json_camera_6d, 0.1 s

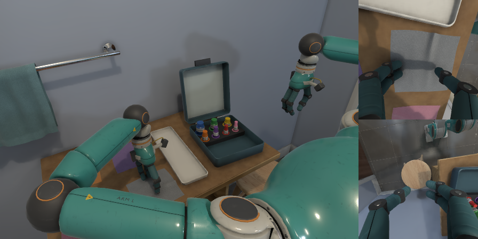R 432 -41 864, 5 85 53, -91 25 -32, 31, tips 0 -24 146, 12 23 147, -12 23 146. L -92 202 754, 13 89 44, 51 32 -80, 67, tips 0 43 146, 12 -41 147, -12 -40 147. Camera 593, -5 -84 -54
{"right": {"position": [0.432, -0.041, 0.864], "rotation": [0.408, 0.470, -0.782, -0.912, 0.255, -0.323], "gripper": 0.031, "thumb": [0.000, -0.024, 0.146], "index": [0.012, 0.023, 0.147], "middle": [-0.012, 0.023, 0.146]}, "left": {"position": [-0.092, 0.202, 0.754], "rotation": [0.851, -0.323, 0.413, 0.509, 0.319, -0.799], "gripper": 0.067, "thumb": [0.000, 0.043, 0.146], "index": [0.012, -0.041, 0.147], "middle": [-0.012, -0.040, 0.147]}}

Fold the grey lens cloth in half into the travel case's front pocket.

{"right": {"position": [0.432, -0.041, 0.865], "rotation": [0.408, 0.470, -0.783, -0.912, 0.255, -0.323], "gripper": 0.031, "thumb": [0.000, -0.025, 0.146], "index": [0.012, 0.023, 0.146], "middle": [-0.012, 0.024, 0.146]}, "left": {"position": [-0.095, 0.201, 0.760], "rotation": [0.851, -0.324, 0.413, 0.508, 0.315, -0.801], "gripper": 0.072, "thumb": [0.000, 0.044, 0.146], "index": [0.012, -0.046, 0.146], "middle": [-0.012, -0.047, 0.147]}}
